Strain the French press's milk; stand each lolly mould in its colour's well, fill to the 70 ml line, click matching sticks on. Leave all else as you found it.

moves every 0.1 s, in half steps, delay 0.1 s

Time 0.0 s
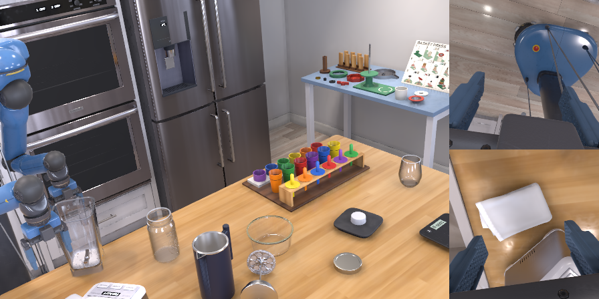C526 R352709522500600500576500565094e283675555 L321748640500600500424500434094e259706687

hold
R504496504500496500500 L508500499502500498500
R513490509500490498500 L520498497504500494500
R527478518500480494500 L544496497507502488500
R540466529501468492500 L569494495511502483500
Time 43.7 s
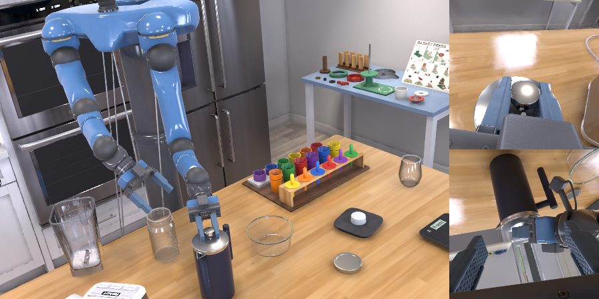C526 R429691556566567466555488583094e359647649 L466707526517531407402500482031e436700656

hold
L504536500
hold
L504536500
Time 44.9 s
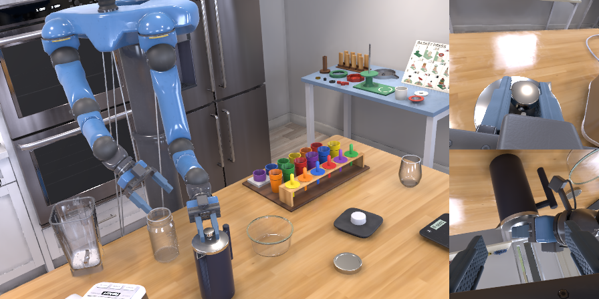C526 R429691556566567466555488583094e359647649 L466707526517531407402500482031e436700657

L504500500506506500500
L502494500504514500500
L500494500504520500500
L496494498502526500500
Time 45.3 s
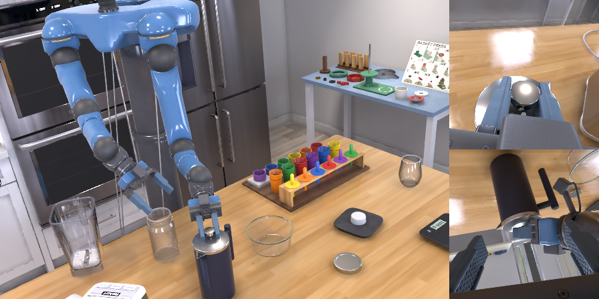C526 R430692556566567466555488583094e359647649 L466707526512534407401500487031e437700656

L494496500502530500500
L492498499502530500500
L492498499500530500500
L494498502500528500500
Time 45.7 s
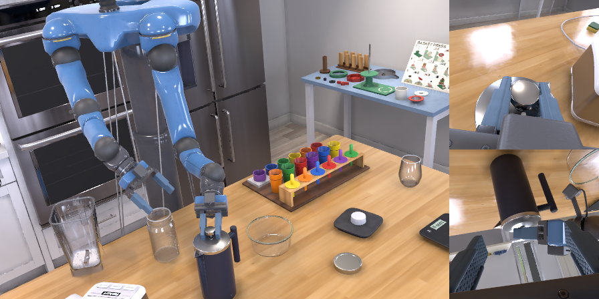C526 R430692556566567466555488583094e359647649 L466706525492535407400500508031e442698654

L498498504500520500500
L498498502498512500500
L498500502498506500500
hold
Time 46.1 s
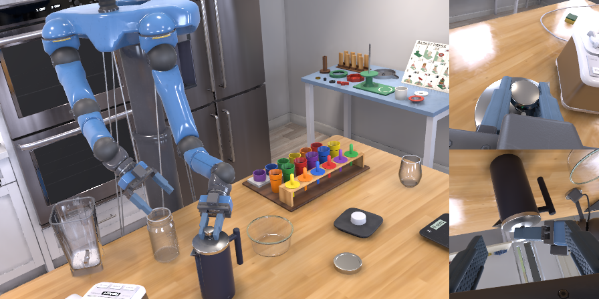C526 R430692556566567466555488583094e359647649 L465706525478535409403500524031e445695651

L500500500500502500500
hold
hold
hold
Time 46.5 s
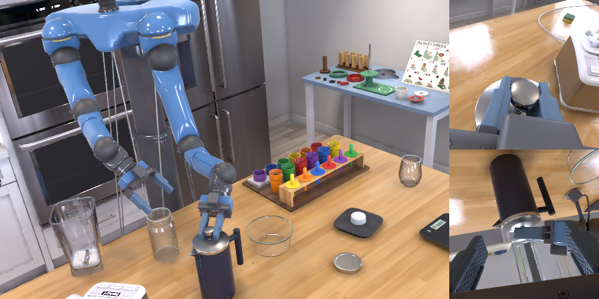C526 R430692556566567466555488583094e359647649 L464706525477535409403500525031e446695651

L500500500500500500525
hold
hold
hold
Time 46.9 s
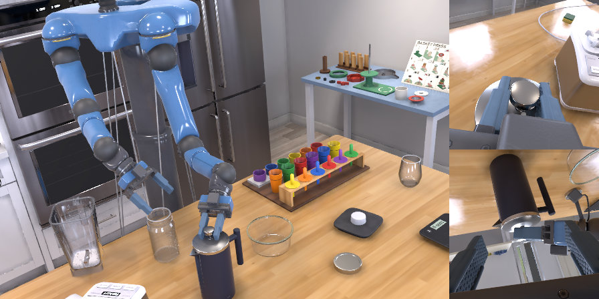C526 R430692556566567466555488583094e359647649 L465706525477535409403500525041e446695651

hold
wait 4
L500500502
L500502500
L500502500
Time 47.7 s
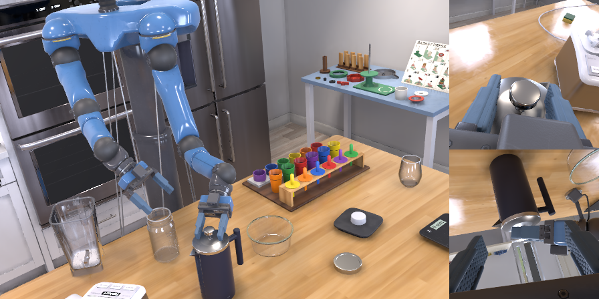C526 R430692556566567466555488583094e359647649 L465706525477535409403500525056e446695651

hold
hold
L502492506
L503482514
L508474527502500496500
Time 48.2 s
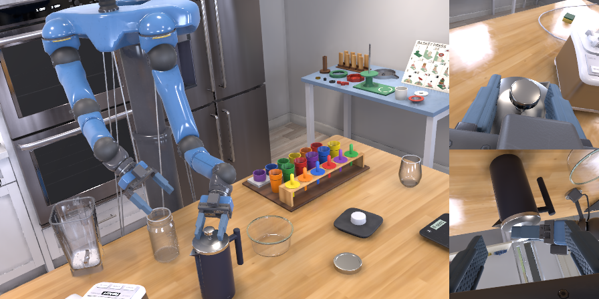C526 R430692556566567466555488583094e359647649 L465706526477535409403500525056e446695652

L513468539505502490500
L522470554510502477500
L529478568517502465500
L538492583525502454500
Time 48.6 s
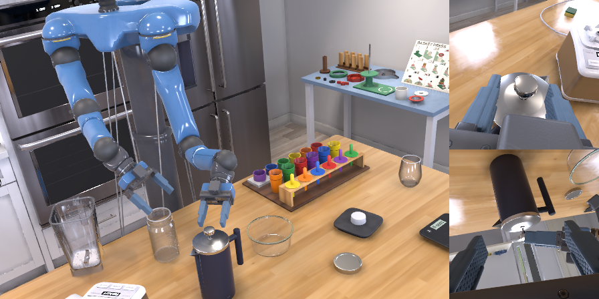C526 R430692556566567466555488583094e359647649 L468700534479540411404508526056e446698656

L545504594530502444538
L547508600535502438500
L548510606541500439500
L550506612542498441500
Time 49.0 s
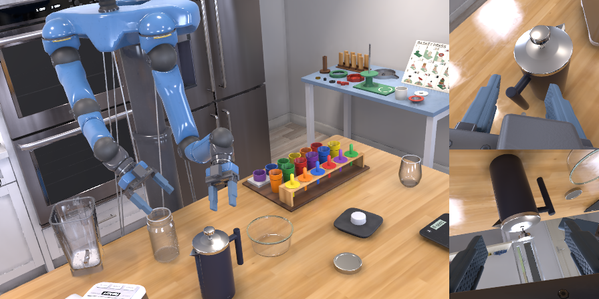C526 R430692556566567466555488583094e359647649 L477699554500563422414539532063e444701662

L549504618544496441500
L549500626548496443500
L547494630552494448500
L544490634554492452500
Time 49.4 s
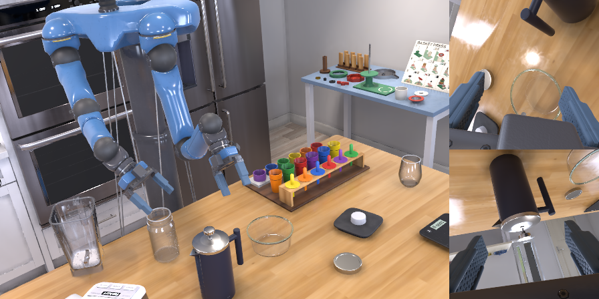C526 R430692556566567466555488583094e359647649 L488700580533577446436560547094e440704668

L540486637555492456500
L534480639557490458500
L530474641557488462500
L524468640559486466500
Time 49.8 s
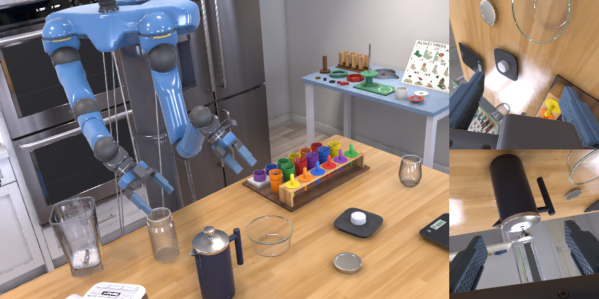C526 R430692556566567466555488583094e359647649 L497697610562576481453556568094e436706675

L520464640560482470500
L512460639562480475500
L506458635562480477500
L503460619555482482500
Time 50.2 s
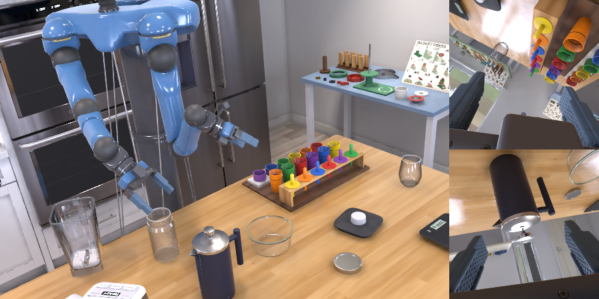C526 R430692556566567466555488583094e359647649 L502689641578560519454533583094e431708683

L501462596545484485500
L499472566533486490500
L497482542523490494500
L499492520512496497500
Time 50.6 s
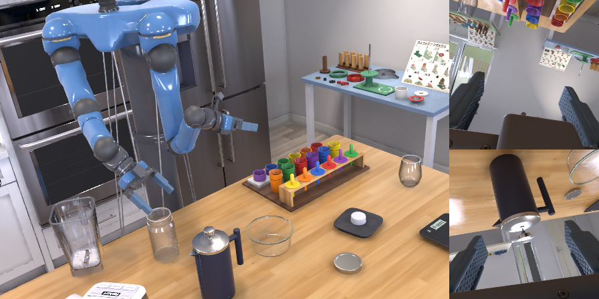C526 R430692556566567466555488583094e359647649 L502681662580540545447510584094e428709691

hold
hold
B500500501
B499497510
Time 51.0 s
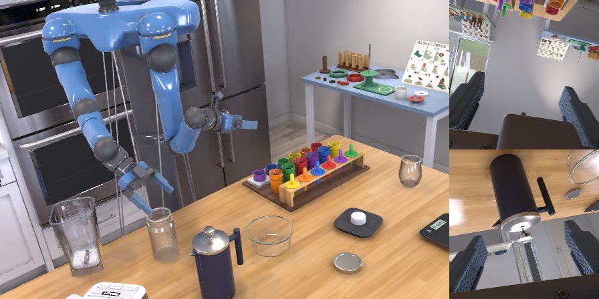C526 R430692556566567466555488583094e359647649 L502680665579537549446507584094e427709692

B498491526
B496485542
B495482554
B495480560
